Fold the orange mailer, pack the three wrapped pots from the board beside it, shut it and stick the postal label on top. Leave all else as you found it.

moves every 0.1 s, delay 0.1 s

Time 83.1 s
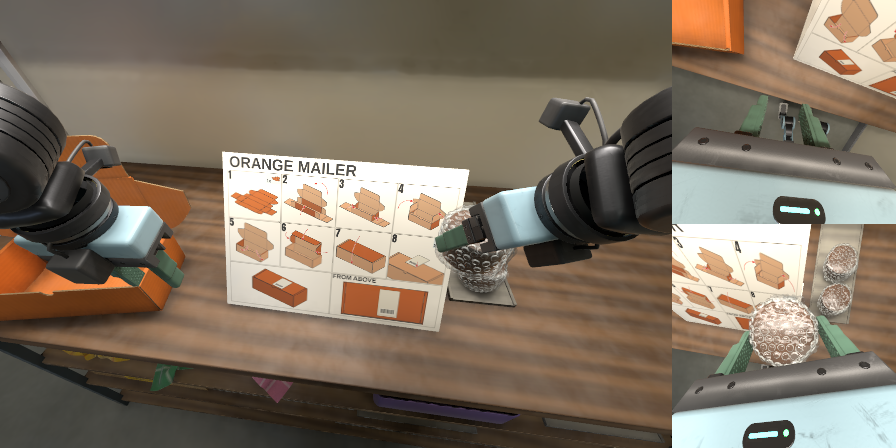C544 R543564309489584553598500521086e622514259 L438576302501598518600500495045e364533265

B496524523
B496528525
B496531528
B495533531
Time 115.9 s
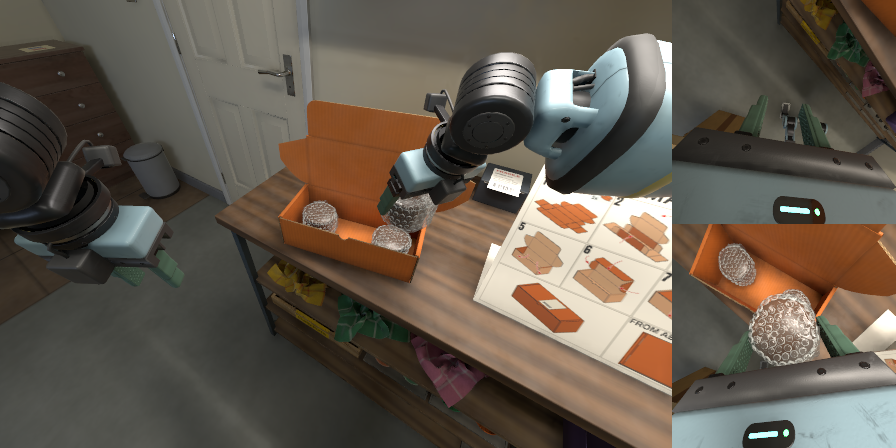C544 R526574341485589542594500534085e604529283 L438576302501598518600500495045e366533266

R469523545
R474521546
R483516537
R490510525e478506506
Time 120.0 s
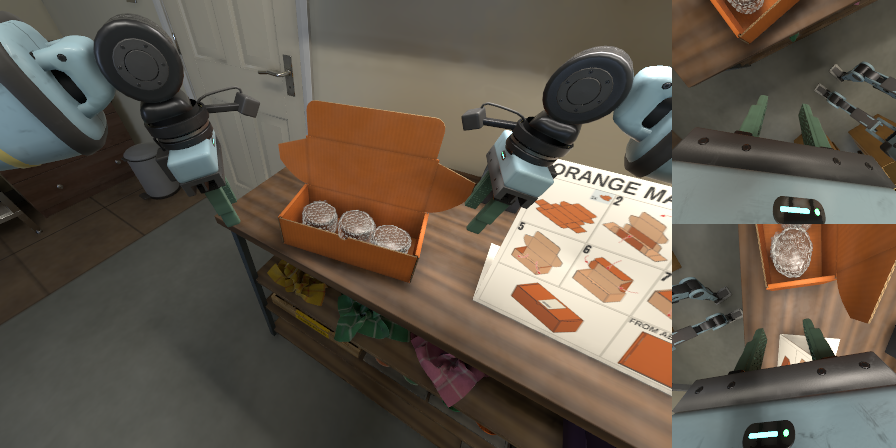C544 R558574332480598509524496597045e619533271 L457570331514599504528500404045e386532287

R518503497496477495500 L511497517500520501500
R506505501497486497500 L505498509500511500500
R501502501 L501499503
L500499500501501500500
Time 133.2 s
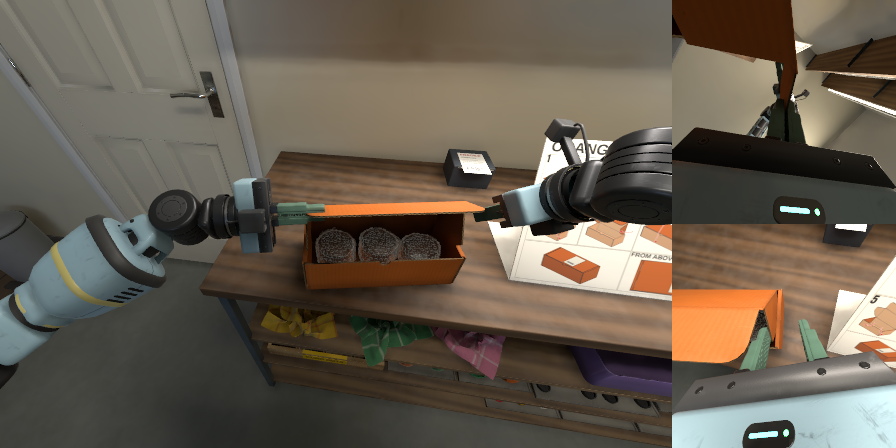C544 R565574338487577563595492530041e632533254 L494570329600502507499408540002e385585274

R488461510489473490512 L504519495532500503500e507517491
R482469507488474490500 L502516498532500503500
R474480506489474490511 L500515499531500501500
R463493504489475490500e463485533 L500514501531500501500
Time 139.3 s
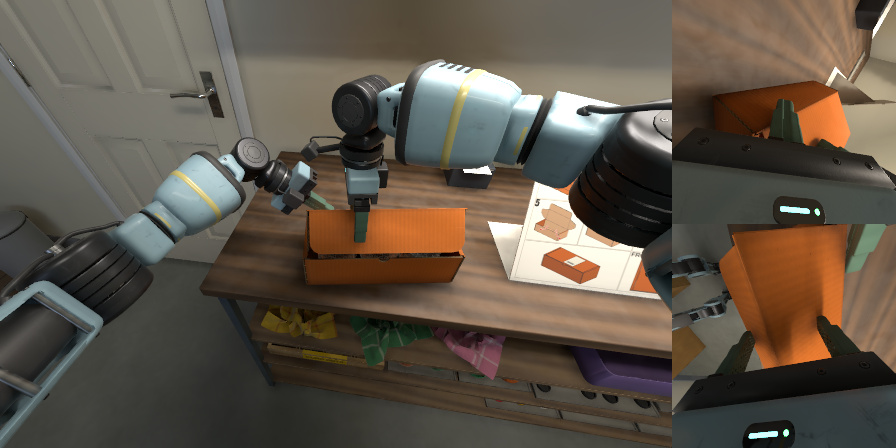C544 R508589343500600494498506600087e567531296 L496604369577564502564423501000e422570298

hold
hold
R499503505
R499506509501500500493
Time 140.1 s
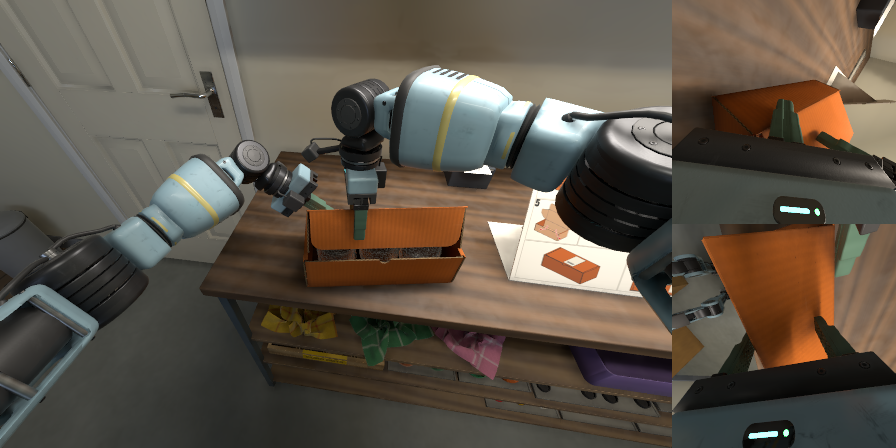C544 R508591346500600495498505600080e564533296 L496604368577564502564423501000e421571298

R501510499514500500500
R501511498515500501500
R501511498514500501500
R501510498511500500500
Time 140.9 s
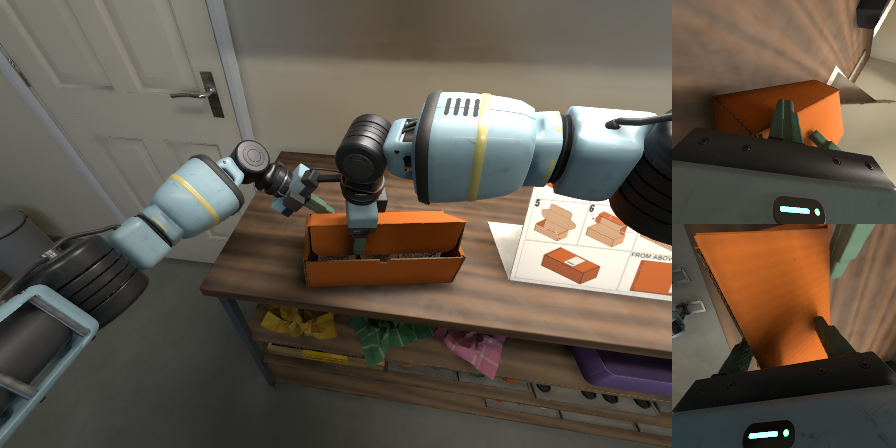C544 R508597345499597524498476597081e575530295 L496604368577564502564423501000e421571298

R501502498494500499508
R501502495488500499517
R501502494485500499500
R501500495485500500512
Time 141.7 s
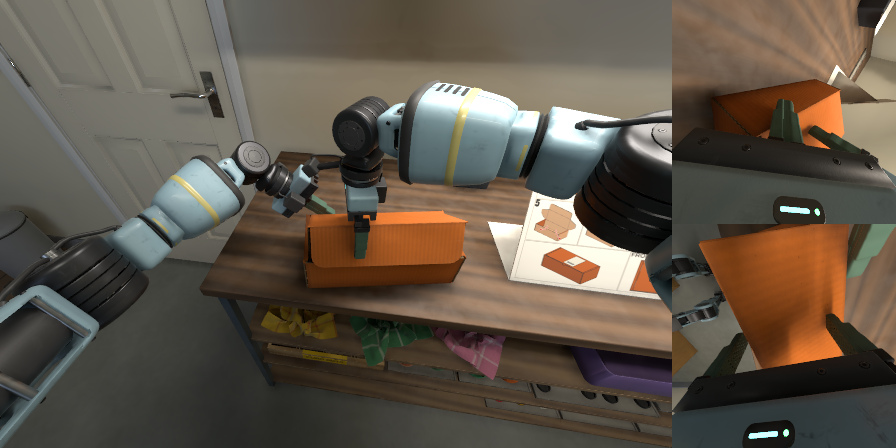C544 R508595342500600497498503600110e568533296 L497605367577564501564423501000e421572297

R500518493
R500517496
R500513497
hold
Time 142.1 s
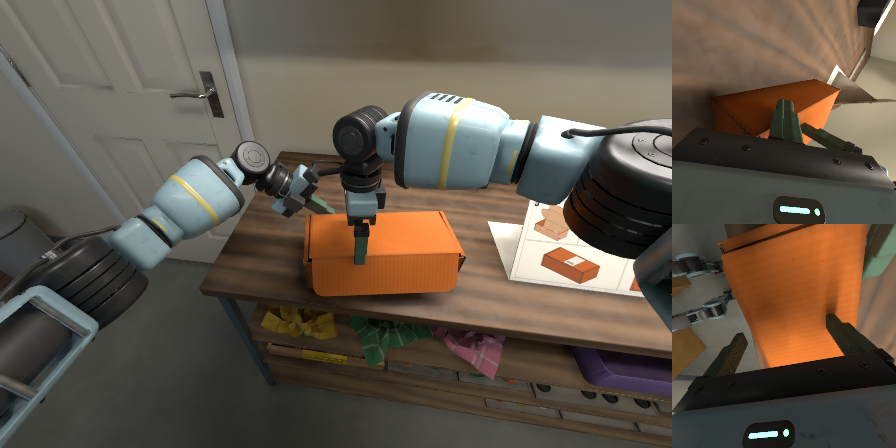C544 R508599341499600492498508600109e568536296 L497604367577564502564423501000e421572298

hold
R500499500497499499500
R500488503
R500476505499499500500
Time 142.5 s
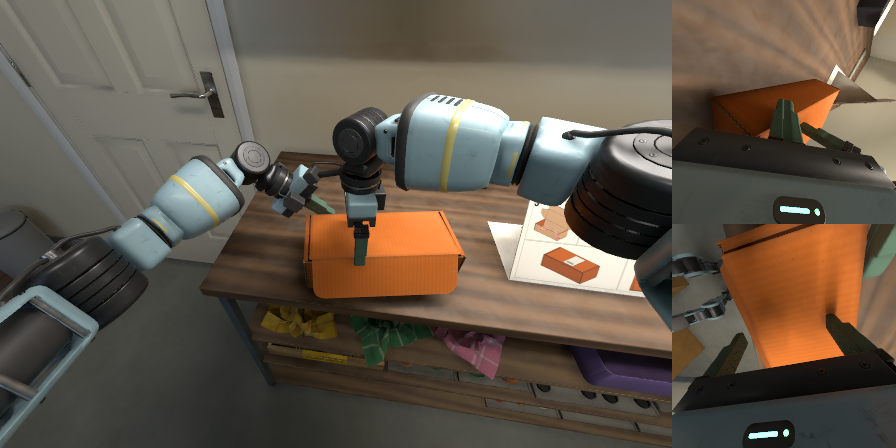C544 R508599341500600493498507600110e568536296 L497605367577564502564423501000e421572298

R500472506501499500500
R500473506e496484497
R500478505501500500500 L500500500
R500487503
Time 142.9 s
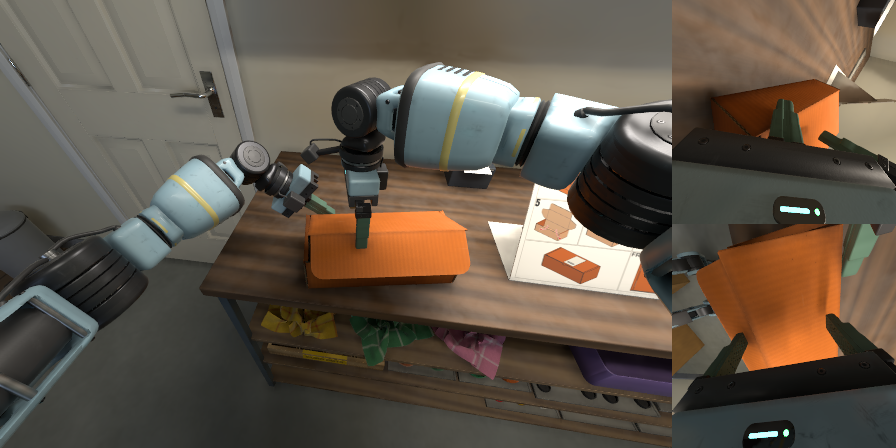C544 R508587343500600494496506600110e566529295 L497604367577564502564423501000e421572298

hold
hold
hold
R501502491505500500500
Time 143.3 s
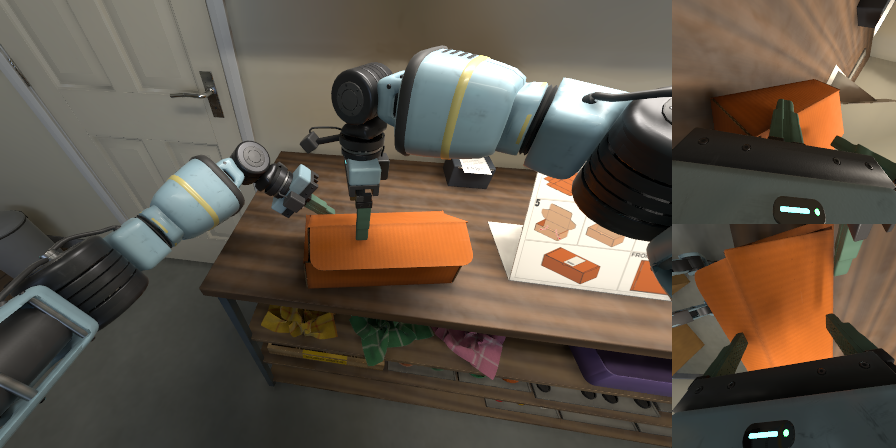C544 R508585344500600494497506600110e566529295 L497605367577564502564423501000e421572297

R501504481510500500500
R502507479511500501500
R501509483509500501500
R500511495505500500500
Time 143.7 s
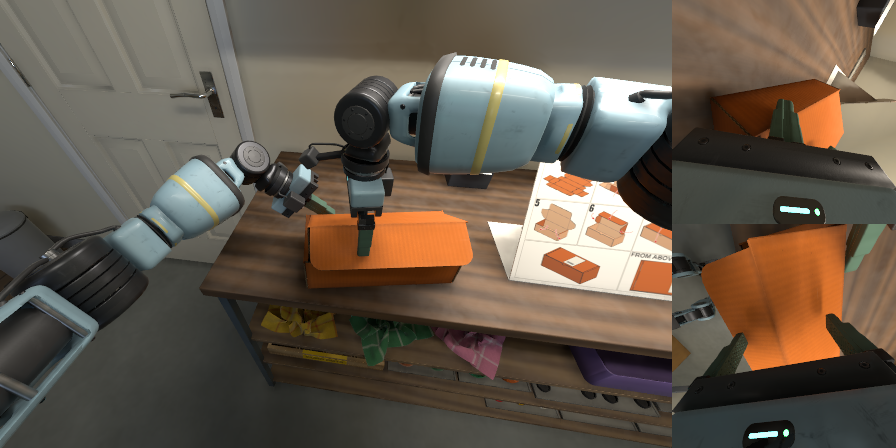C544 R509588336500600509497491600110e576526294 L497604367577564502564423501000e420572298

R499511507
R499508514500500500500
R500503517
R500500517e492500501
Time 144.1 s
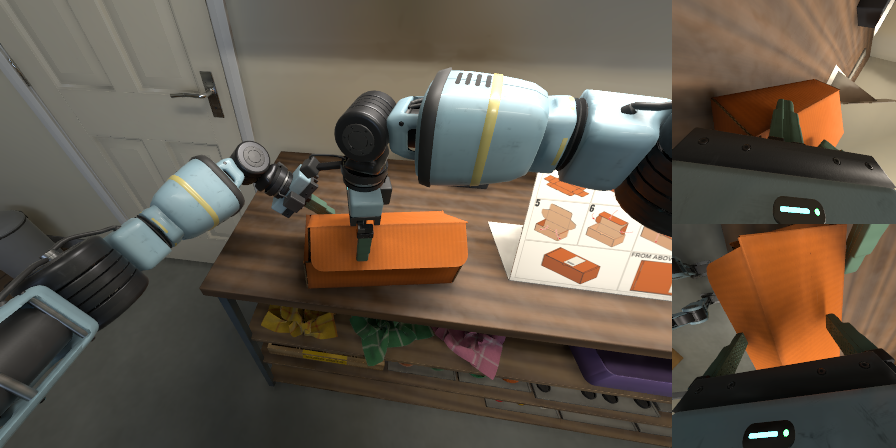C544 R509591340500599510497490599110e575528294 L497605367577564502564423501000e421572298

R499499515
R500499510
hold
hold
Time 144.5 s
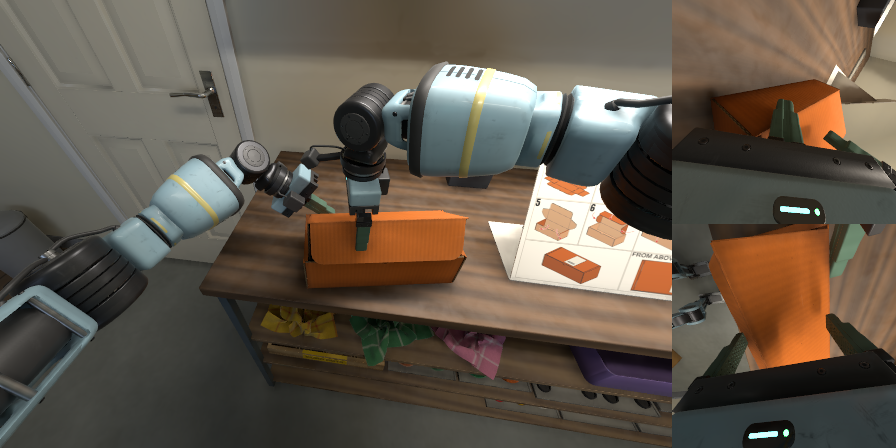C544 R508590344500600510497490599110e571528295 L497604367577564502564423501000e421571297

R500500501
R500500502
R499497506499500500500
R499494511497500500500
R499494514
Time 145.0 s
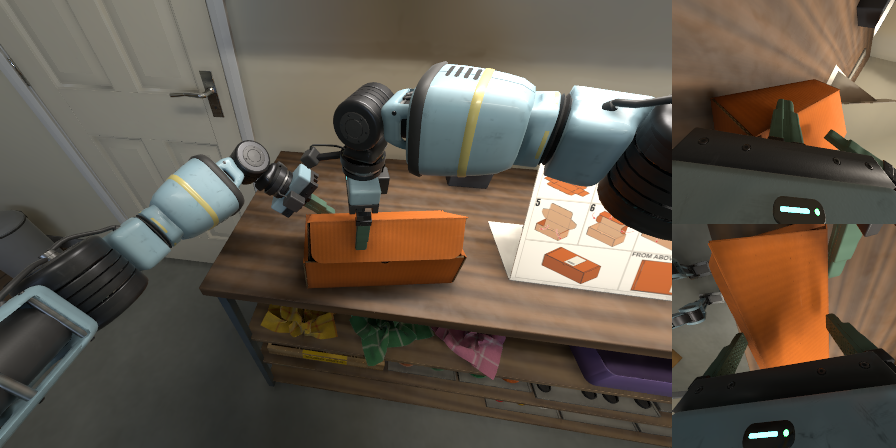C544 R508589346500600508496492600110e569529295 L496604367577564502564423501000e420571298

R499497514
R499499509
hold
hold
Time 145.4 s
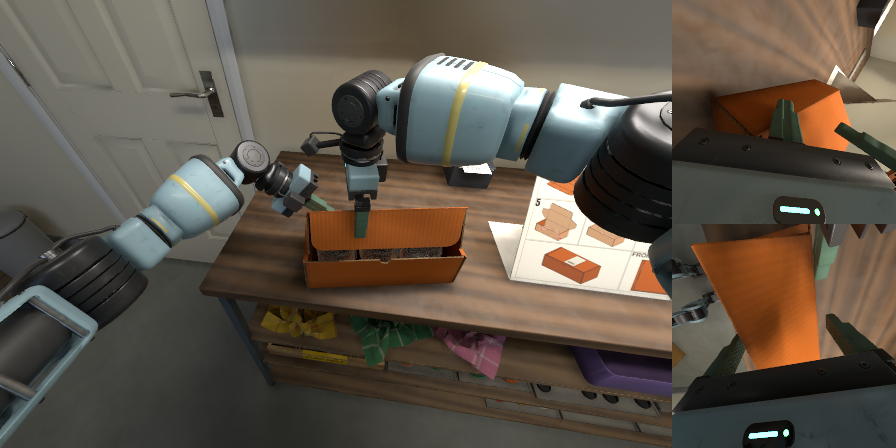C544 R508588350500600506496494600110e566529295 L496604367577564502564423501000e421571298

R500504497500500500500
R500507493499500500483
R500509490
R500510490499500500469
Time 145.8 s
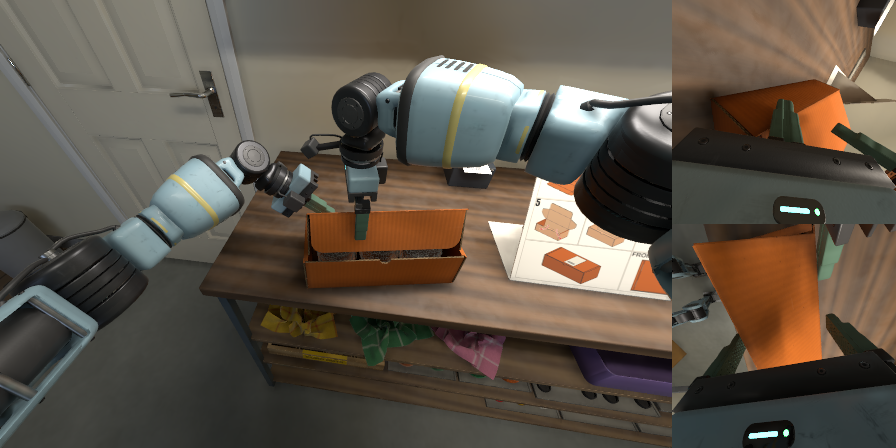C544 R508589348500600505496495600108e567530295 L497604367577564502564423501000e421571297

R500512493
R500514496502501501500
R500515497
R500513497503500500500e504502500
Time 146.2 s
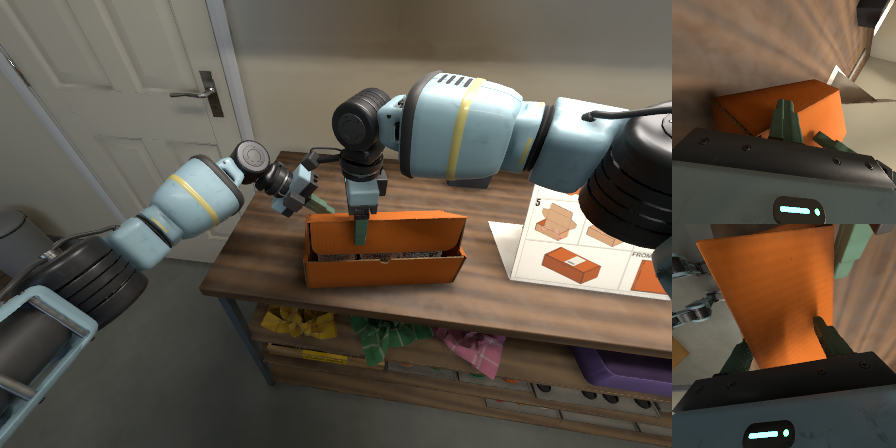C544 R508594345500600505497495600078e570532295 L497604367577564502564423501000e421571297

R500509498e501499500
hold
hold
hold
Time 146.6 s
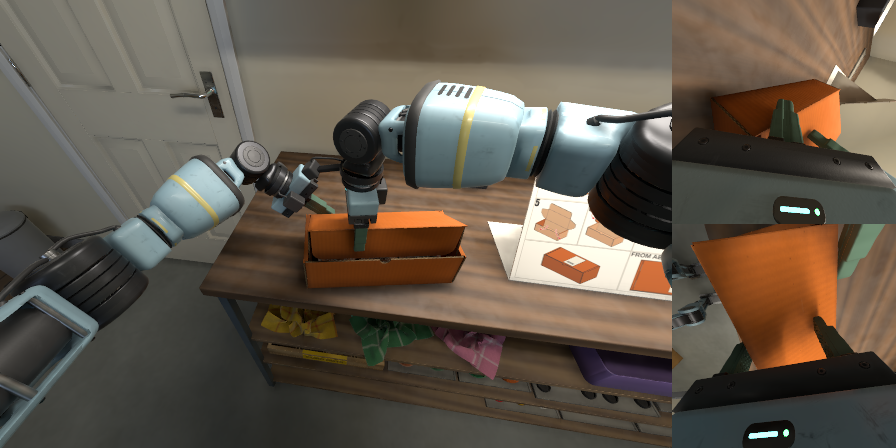C544 R508595344500600509497491600078e571531295 L497604367577564502564423501000e421572298

R500506494492500500500
R500507488486500500520
R501508486485499499500
R500511488488499499528
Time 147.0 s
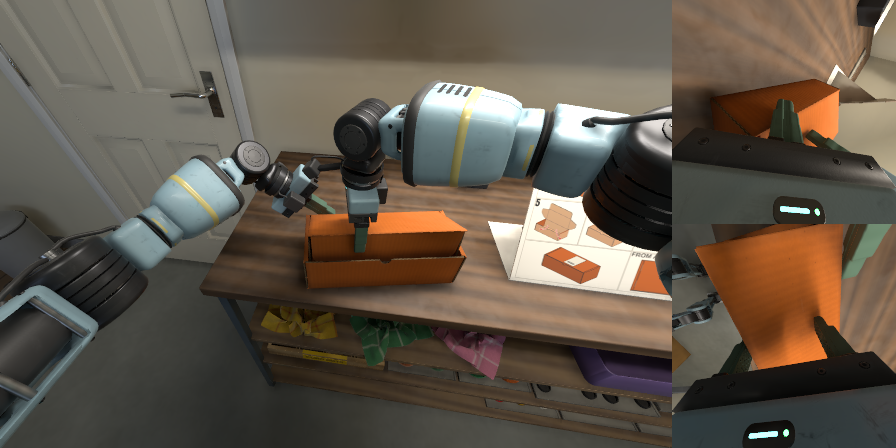C544 R508596343500600501497499600082e570532296 L497604367577564502564423501000e421572298

R500514493492500500500
R500516497
R500513498
hold
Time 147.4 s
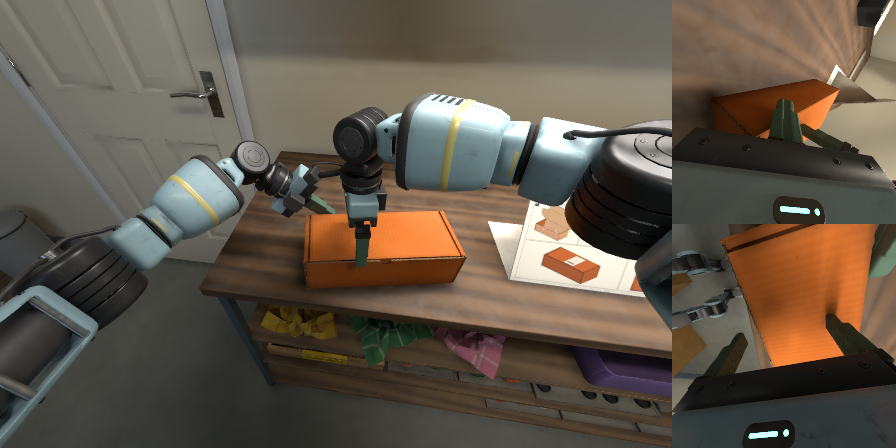C544 R508599340500600491496509600109e568536296 L497604367577564502564423501000e420572298

hold
hold
R501496499 L498493507
R501485499 L494485512
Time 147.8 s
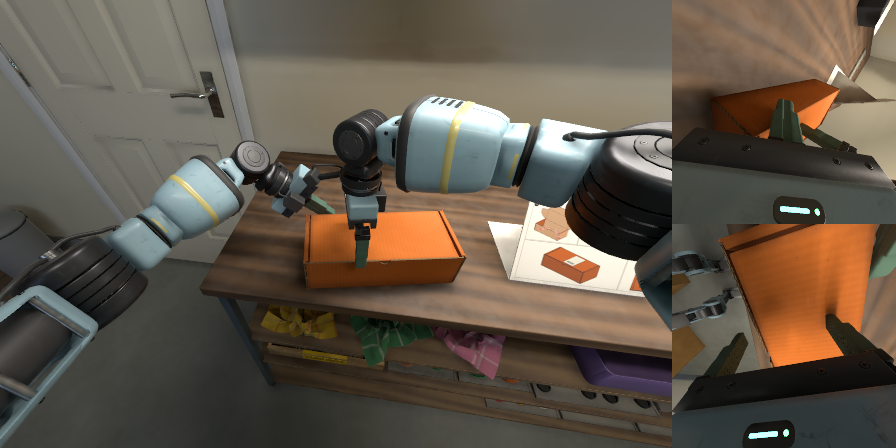C544 R508599340500600492497508600110e568536296 L496604367577564502564423501000e421571298

R500478500e496486499 L488473510
R499480499e497486498 L482468503
R499487499e499494499 L483472501
L489483501
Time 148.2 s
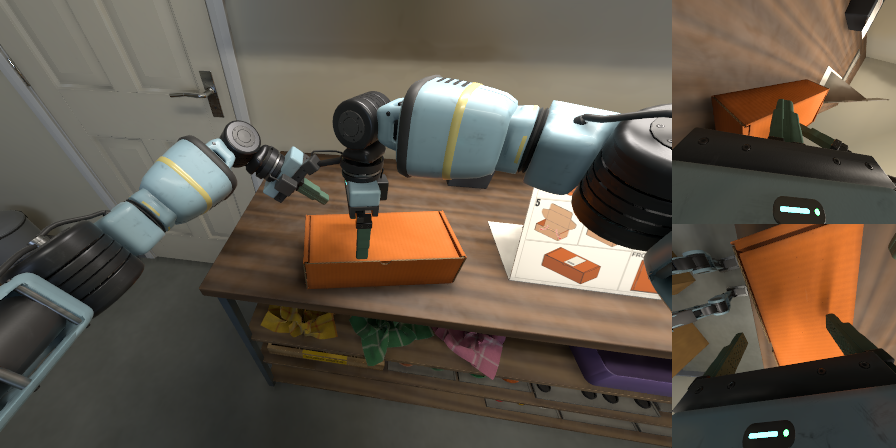C544 R509592340500600490496510599110e568532296 L492594370577564502564423501000e420566299

L495492501
hold
hold
hold
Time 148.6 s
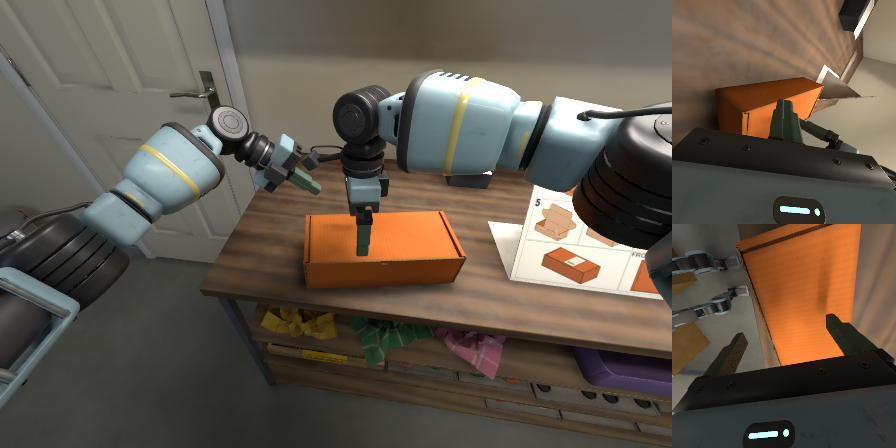C544 R509591339500599490496510599110e568532296 L489589371577564502564423501000e418564299

hold
hold
L500501500
hold
L500501500
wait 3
B502496497
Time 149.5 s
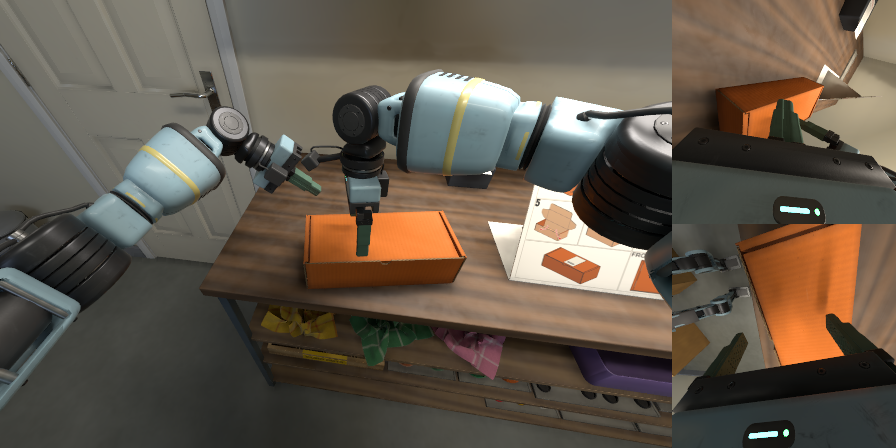C544 R509591339500599490496510599110e568532296 L489590371577564502564423501000e418564299

B506491491
B511484484
B515478478
B518472473
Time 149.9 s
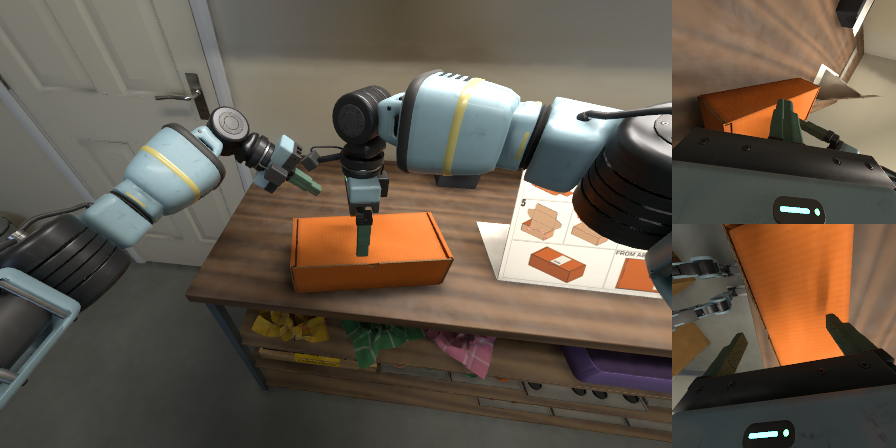C544 R509591339500599490496510599110e566532296 L489590371577564502564423501000e416564298

B520468469
B521466467
B522464465
B522464465
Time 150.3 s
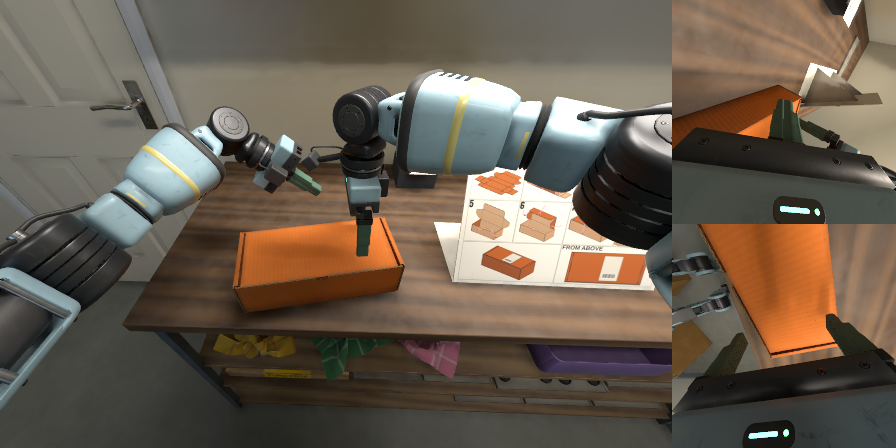C544 R509591339500599490496510599110e568532296 L489590371577564502564423501000e418564299

B522466466
B521468468
B518472472
B514477478
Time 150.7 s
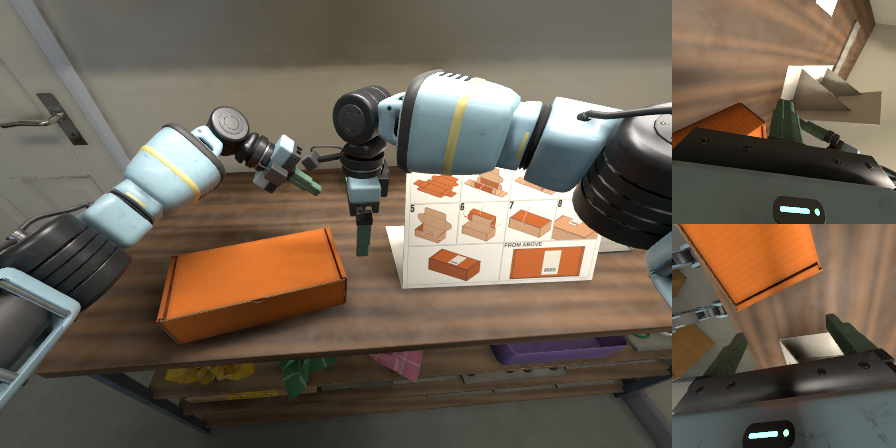C544 R508591339500599490496510599110e565532295 L489590370577564501564423501000e415564297

B511483483
B507489489
hold
hold
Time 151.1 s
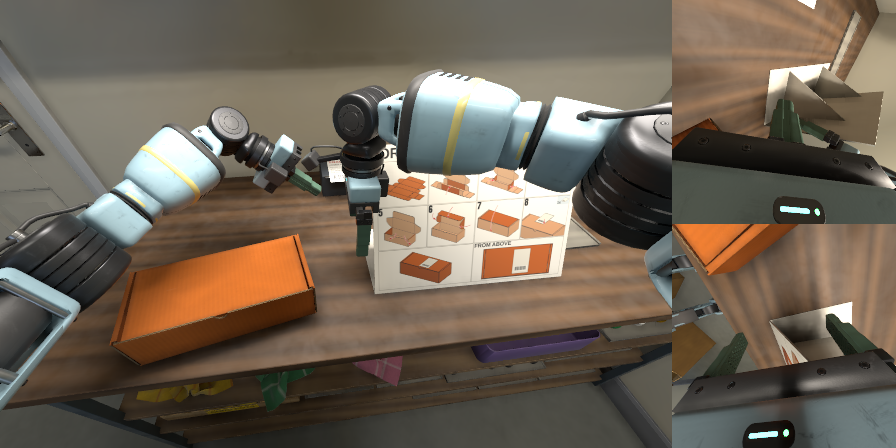C544 R508592339500599490496510599110e567532295 L489590370577564502564423501000e417564299

hold
hold
hold
hold
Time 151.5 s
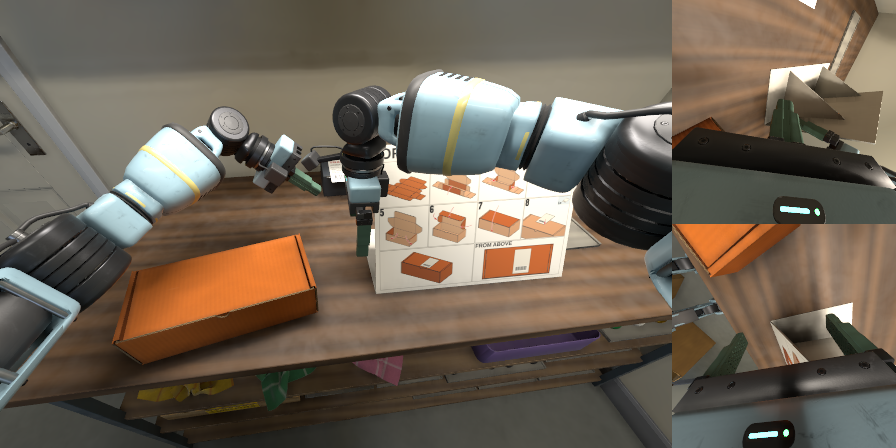C544 R509591339500599490496510599110e568532296 L489590371577564502564423501000e418564299

hold
hold
L502500504509505506500
L503499508518509513510
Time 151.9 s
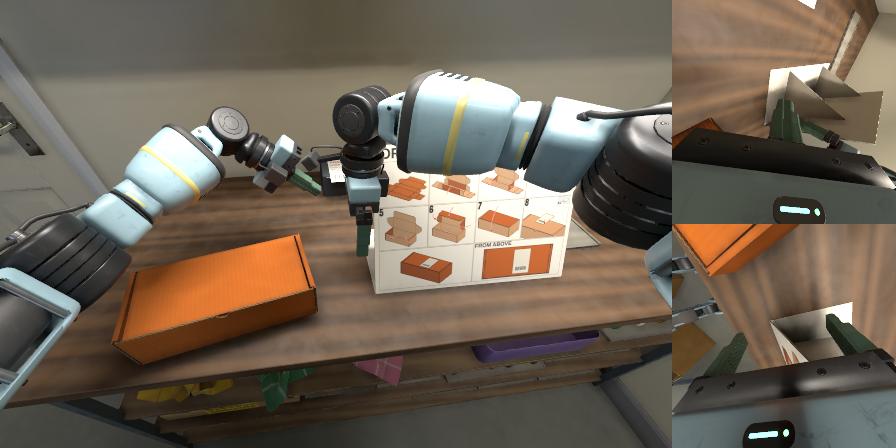C544 R509591339500599490496510599110e568532296 L489590371575566503566425496000e419563300

L505498510524512517508
L504498511526513518510
L504497513526513518500
L505497513527513519503
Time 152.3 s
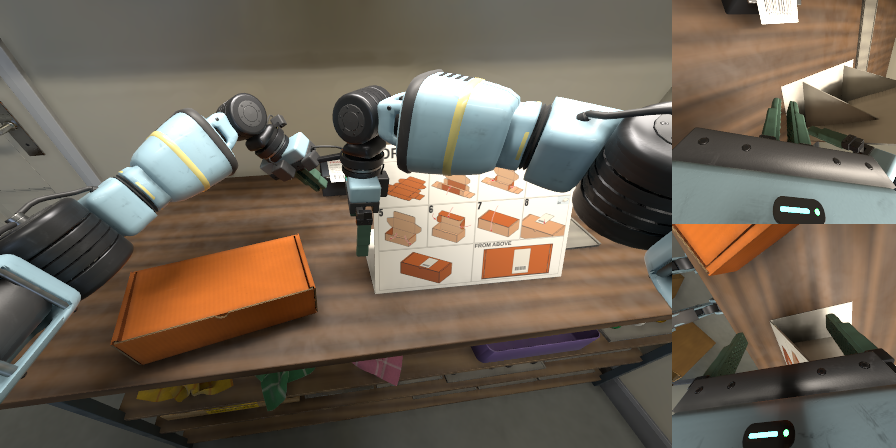C544 R509591339500599490496510599110e568532296 L491589375560578516577448463010e420559301

L505497513526513519500
L505496513527513519503
L506495513527513518500e499490501
L506495513526513518503
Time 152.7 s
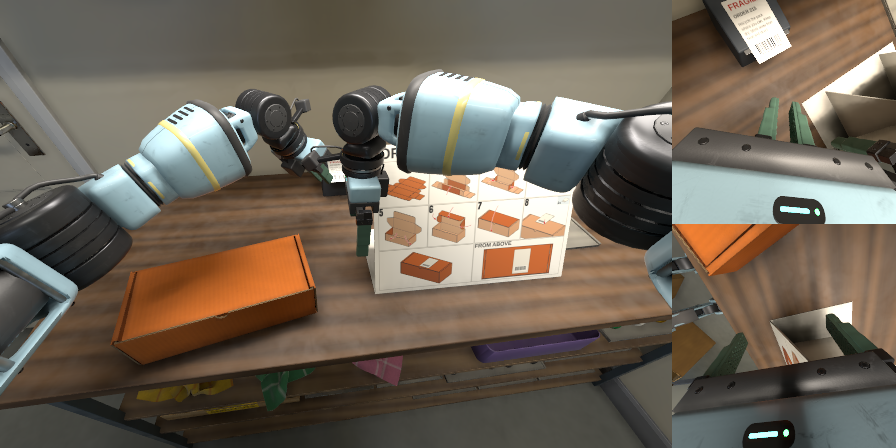C544 R509591339500599490496510599110e568532296 L494588381541581541574496433016e421554302

L505493513526513518500
L506494513526514518504
L506493513526513518500
L507493513526513518503
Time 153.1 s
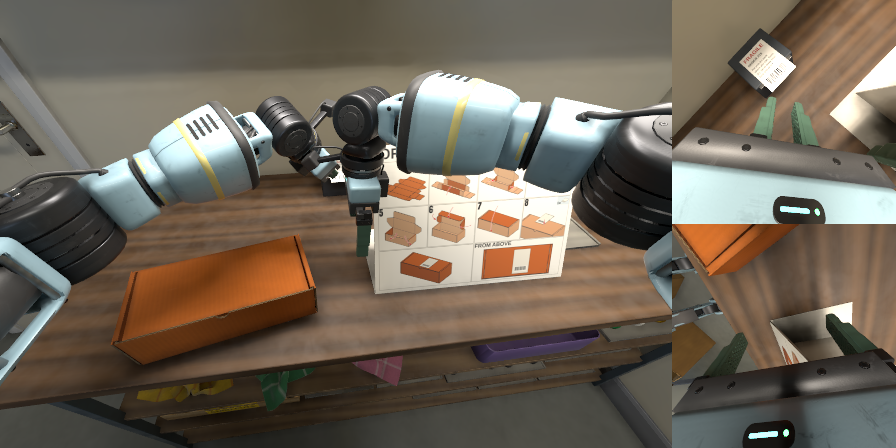C544 R509592339500599490496510599110e568532296 L496585387531570564555542428023e421552302

L508493512527513518500
L508492512527513518506
L508492511526513519500e501499500
L509492510525513518500e501500500
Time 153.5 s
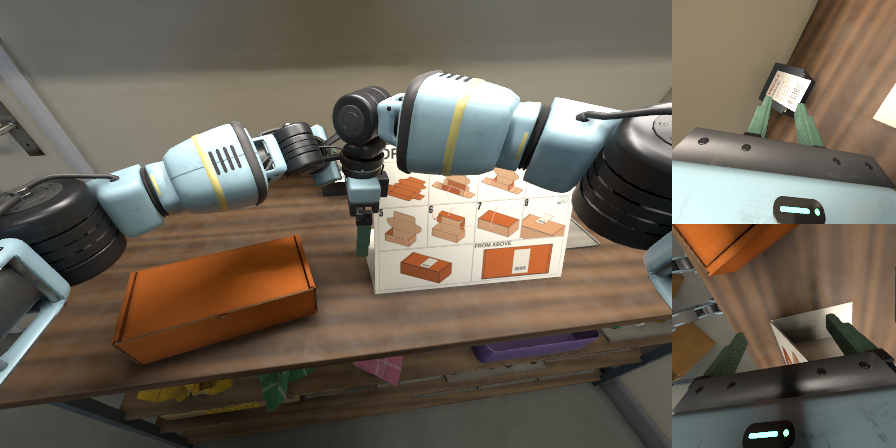C544 R509592339500599490496510599110e568532296 L499582392529551581530575441032e422553302

L508493509523512515500e500503500
L506495507518509512500e501506500
L503496504511505508500
hold
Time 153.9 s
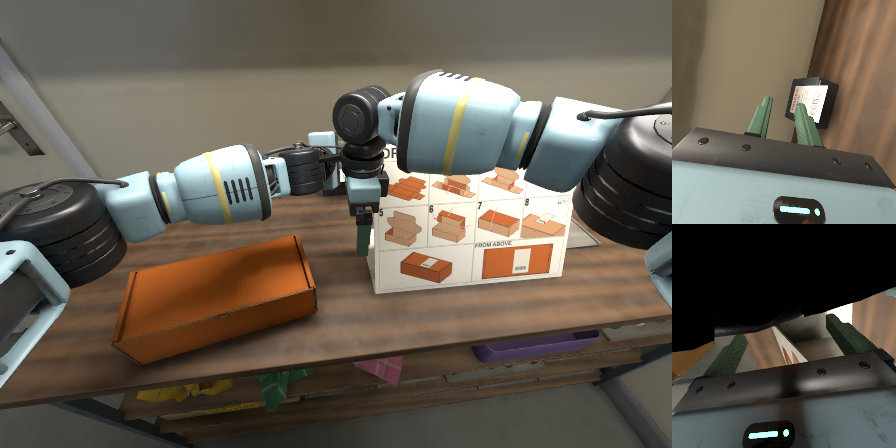C544 R509591339500599490496510599110e568532296 L502579395533532589505593465032e422553302

L500500500
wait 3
L499500501
hold
hold
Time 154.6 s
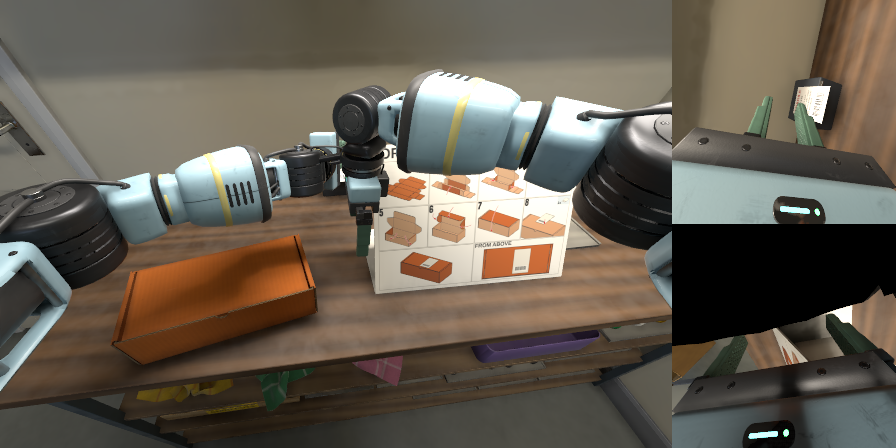C544 R509591339500599490496510599110e568532296 L502579395533531589503594466032e422554302

hold
L499513501500499500500
L499528502
L499545503500498500500
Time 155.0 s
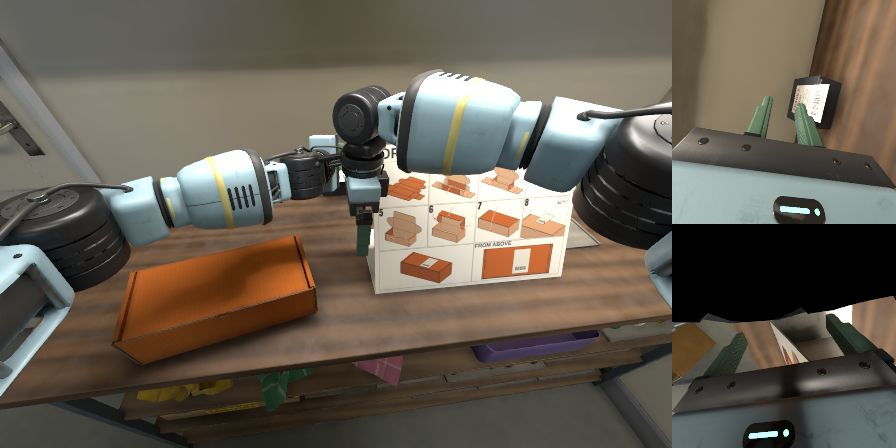C544 R509591339500599490496510599110e568532296 L502583396533531589504594466032e423555302

L499549507500497500500
L502541513500497500500
L505525519
L506514520
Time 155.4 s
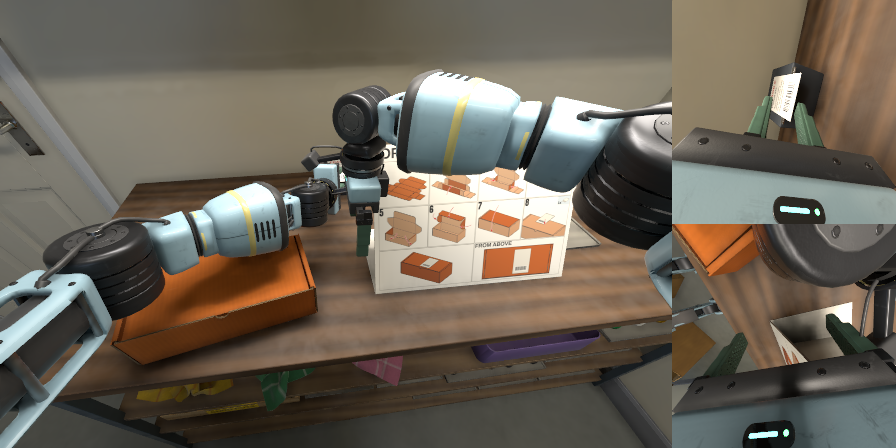C544 R509591339500599490496510599110e568532296 L502601400529531590505594466032e429567300

L505508517
L503503510
L502500504500500500468
L500499501
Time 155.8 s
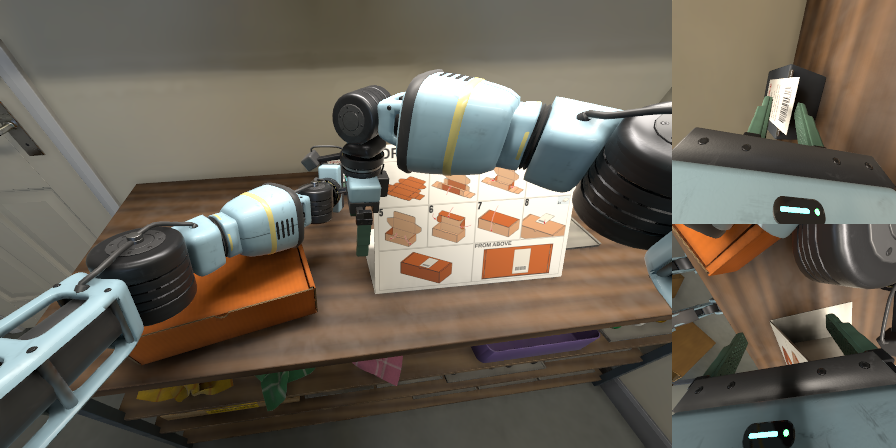C544 R509591339500599490496510599110e568532296 L504604406529531590505594466025e440569299

hold
hold
hold
hold
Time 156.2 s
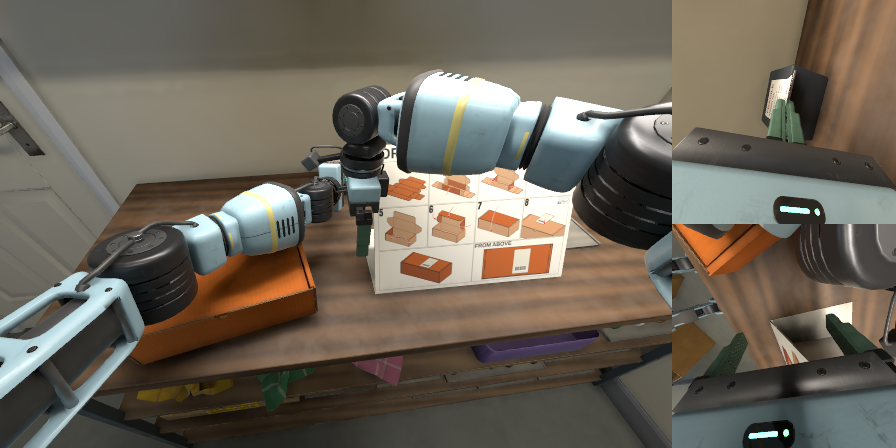C544 R509591339500599490496510599110e568532296 L504603406529531591505594467000e440568299

L500494499
L500486499e494488504
L500478499e492484505
L500476498e492484504
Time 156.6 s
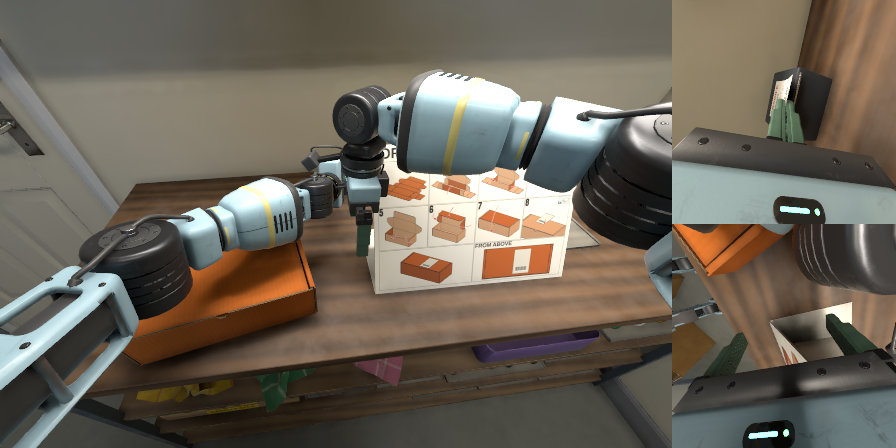C544 R509591339500599490496510599110e568532295 L504600406529531590505594466000e439566300

L499470498e490481504
L500465498e489478504
L500468498e491481504
L501477497e494486502
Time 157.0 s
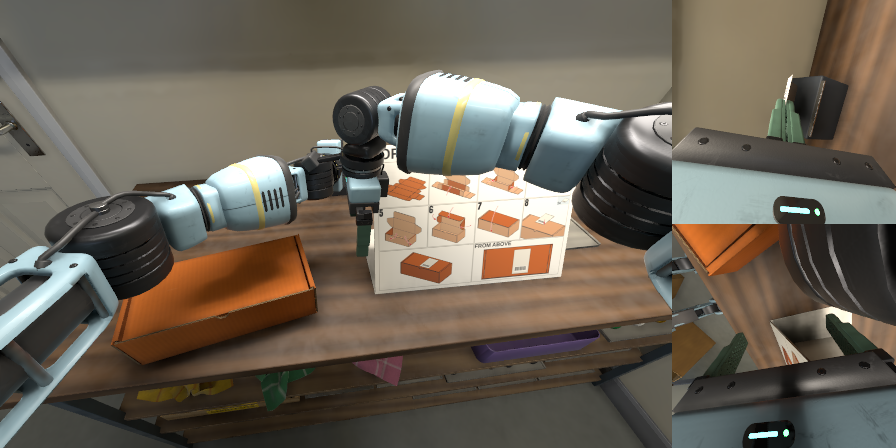C544 R509592339500599490496510599110e568532296 L504585405529531590505594466000e434556302

L500487499e497492501
L500495500e499497500
Le500501500
hold
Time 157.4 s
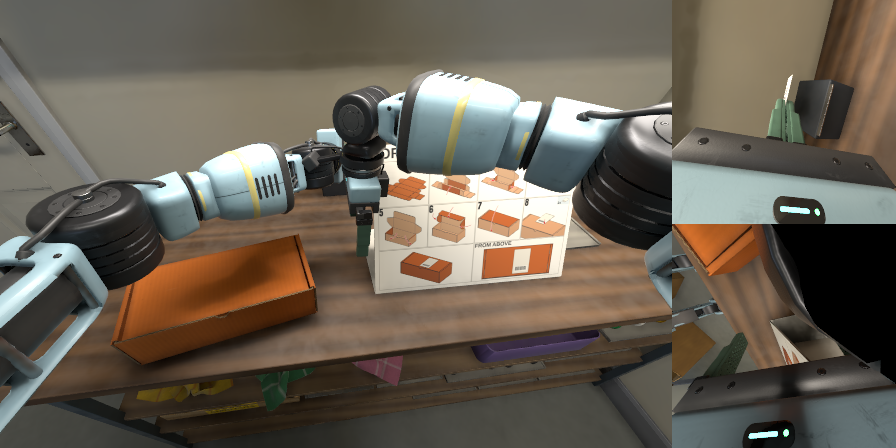C544 R509591339500599490496510599110e568532296 L504582405529531590505594466000e433554302

hold
B497504505
B493509513
B487516522
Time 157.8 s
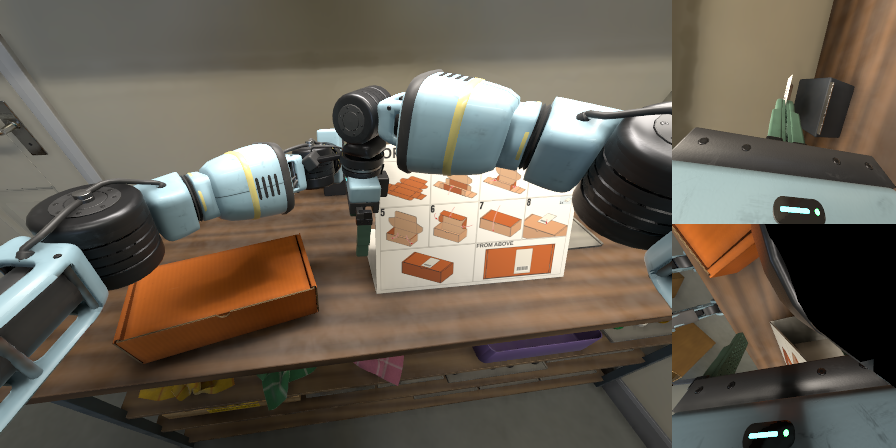C544 R508592339500599490496510599110e567532295 L504582404529531590505594466000e432554302

B482522529
B478527536
B475530542
B473532546
